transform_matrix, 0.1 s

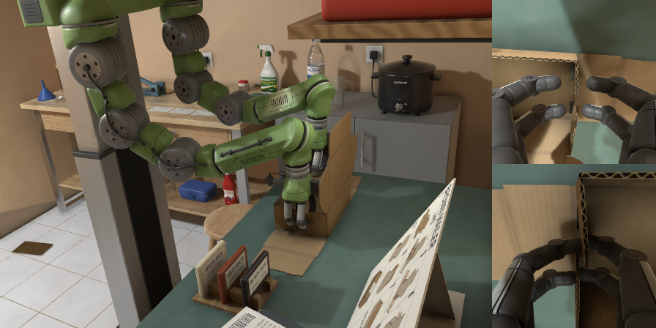R 550 -98 30, 2 1 -100, 0 100 1, 0, tips 18 4 136, 18 17 147, -18 10 131, -18 -5 125. L 517 114 78, -8 0 -100, 0 100 0, 25, tips 18 20 131, 18 -21 131, -18 -17 130, -18 18 131. Base. Camera 911 -1050 672, -43 81 -41, 90 43 -9
right matrix: -1.000 0.004 0.016 0.550 0.004 1.000 0.008 -0.098 -0.016 0.008 -1.000 0.030; gripper: 0.000; thumb: 0.018 0.004 0.136; index: 0.018 0.017 0.147; middle: -0.018 0.010 0.131; ring: -0.018 -0.005 0.125
left matrix: -0.997 -0.003 -0.076 0.517 -0.003 1.000 -0.003 0.114 0.076 -0.003 -0.997 0.078; gripper: 0.025; thumb: 0.018 0.020 0.131; index: 0.018 -0.021 0.131; middle: -0.018 -0.017 0.130; ring: -0.018 0.018 0.131
base: 0.000 0.000 0.000

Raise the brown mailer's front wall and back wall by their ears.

right matrix: -1.000 -0.005 -0.001 0.549 -0.005 1.000 -0.002 -0.098 0.001 -0.002 -1.000 0.022; thumb: 0.018 0.013 0.130; index: 0.018 0.004 0.142; middle: -0.018 -0.015 0.113; ring: -0.018 0.015 0.112
left matrix: -0.998 0.006 -0.069 0.520 0.009 0.999 -0.044 0.145 0.068 -0.045 -0.997 0.098; index: 0.018 -0.020 0.131; middle: -0.018 -0.022 0.130; ring: -0.018 0.022 0.131
